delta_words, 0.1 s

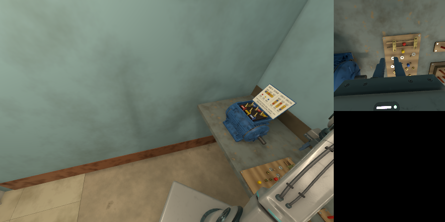R 682 601 293, 0 100 0, 24 0 -97, 23. Base. Camera 749, 0 73 69, 100 0 0

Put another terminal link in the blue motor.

R right 8 down 52 near 15 B500500500
